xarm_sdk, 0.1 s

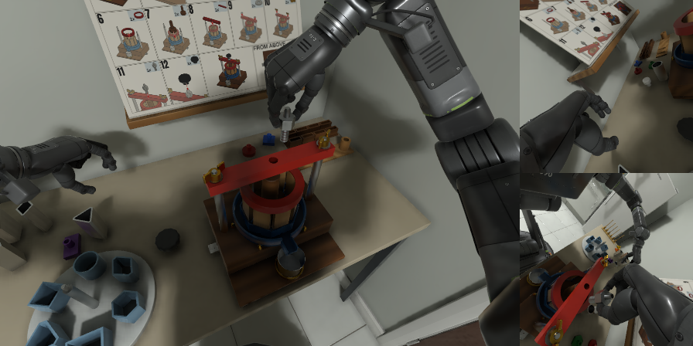R 450 -145 325, 18 4 -98, -30 95 -1, 12, tips 15 28 124, 15 65 125, 7 45 63, -10 42 56, -22 42 51. L 520 231 181, 21 -15 -97, -79 55 -26, 44, tips 15 -17 125, 23 -77 126, 6 -76 125, -10 -41 66, -21 -39 60. Base. Head -13 43. Camera 112 -18 578, 65 -16 -74, -22 -98 2
right.set_servo_cartesian([450.4, -145.1, 324.7, -179.4, 10.5, -162.2])
right.set_gripper_position(110)
right.move_thumb(15.1, 27.9, 124.0)
right.move_index(15.3, 65.3, 125.3)
right.move_middle(6.6, 45.3, 62.5)
right.move_ring(-9.8, 42.4, 56.0)
right.move_little(-21.7, 41.7, 50.7)
left.set_servo_cartesian([519.8, 231.0, 181.0, -165.1, -0.1, -124.7])
left.set_gripper_position(393)
left.move_thumb(14.8, -17.0, 124.6)
left.move_index(23.4, -76.6, 125.7)
left.move_middle(5.9, -76.1, 125.2)
left.move_ring(-9.9, -40.6, 66.0)
left.move_little(-21.1, -38.8, 60.0)
base.move(0.0, 0.0, 0.0)
head.move(-12.6, 43.4)

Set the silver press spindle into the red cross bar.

right.set_servo_cartesian([434.5, -127.7, 326.8, -179.4, 10.4, -152.2])
right.set_gripper_position(0)
right.move_thumb(16.2, 41.8, 120.3)
right.move_index(17.2, 51.9, 121.6)
right.move_middle(6.6, 44.6, 62.9)
right.move_ring(-10.0, 42.7, 55.9)
right.move_little(-21.0, 41.0, 51.1)
left.set_servo_cartesian([519.9, 231.1, 180.9, -165.1, -0.1, -124.7])
left.set_gripper_position(392)
left.move_thumb(14.7, -17.1, 124.6)
left.move_index(23.4, -76.7, 125.7)
left.move_middle(5.9, -76.0, 125.2)
left.move_ring(-9.9, -40.7, 66.0)
left.move_little(-20.8, -38.7, 60.0)
base.move(-0.2, -0.2, 0.0)
